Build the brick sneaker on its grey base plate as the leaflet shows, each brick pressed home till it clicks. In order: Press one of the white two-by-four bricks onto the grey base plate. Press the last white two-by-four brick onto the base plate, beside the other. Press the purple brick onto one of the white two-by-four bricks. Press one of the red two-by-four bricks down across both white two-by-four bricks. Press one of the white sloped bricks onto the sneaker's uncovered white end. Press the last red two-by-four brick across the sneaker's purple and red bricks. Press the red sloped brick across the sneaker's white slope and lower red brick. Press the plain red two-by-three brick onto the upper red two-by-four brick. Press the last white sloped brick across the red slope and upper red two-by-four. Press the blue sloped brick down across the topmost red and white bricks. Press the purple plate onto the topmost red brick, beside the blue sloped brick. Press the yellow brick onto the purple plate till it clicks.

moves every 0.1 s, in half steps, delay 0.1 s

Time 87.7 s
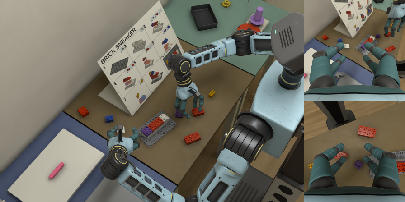C556 R537839467523590464417499445045t519470631i519531631m481531631r481470631e592800522 L473809423508557582600500490044t519530631i519470631m481469631r481530631e532810350

hold
R502498500500500500500
R506498500498504500500
R510498500496518498500
R516500500492532496500
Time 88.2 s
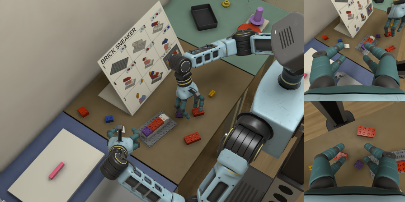C556 R537839466523590462416499446045t519470631i519531631m481531631r481470631e592800522 L473809423508557582600500490044t519530631i519470631m481469631r481530631e532810350

R520500500488542494500
R522500498486546494500
R520500498486548494500
R518500498486548496500
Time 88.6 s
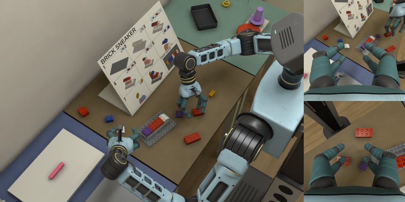C556 R539839466516587454406499465045t519470631i519531631m481531631r481470631e598804525 L473809423508557582599500490044t519530631i519470631m481469631r481530631e532810350

R518500496486548496500
R518500494486546498500e558520519
R516500492484546498500
R516500490484546500500
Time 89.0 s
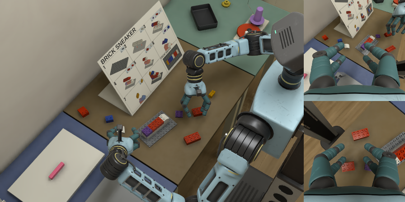C556 R542839465504583444400499492045t519470631i519531631m481531631r481470631e608808527 L473809423508557582599500490044t519530631i519470631m481469631r481530631e532810350

R514502490484548500500
R514502488484548502500
R512502486486548502500
R510502484486546504500
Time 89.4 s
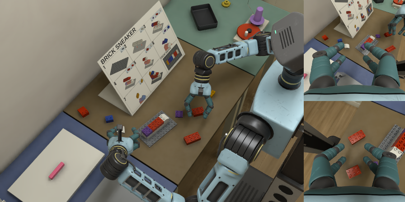C556 R543839463488578438402500519045t519470631i519531631m481531631r481470631e618811529 L473809423508557582599500490044t519530631i519470631m481469631r481530631e532810350

R508504482486546504500
R506504478486546506500
R504504476486548508500
R501504474486548508500
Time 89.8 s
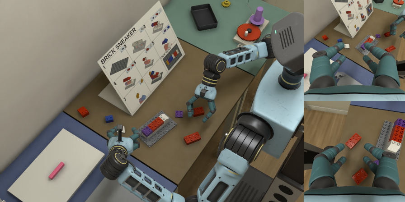C556 R544840460470573438410500544044t519470631i519531631m481531631r481470631e627815528 L473809423508557582599500490044t519530631i519470631m481469631r481530631e532810350

R499504472488548508500
R495504468488548510500
R491506464490548510500
R487508460490548510500
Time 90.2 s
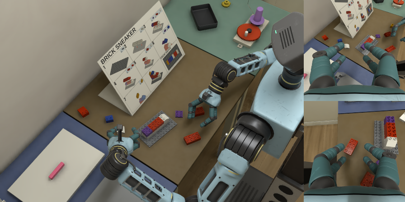C556 R543841456450567444425500567044t519470631i519531631m481531631r481470631e635819523 L473809423508557582599500490044t519530631i519470631m481469631r481530631e532810350

R483510456492548510500
R479510452492548512500
R475510451494546512500
R477510454496540510500
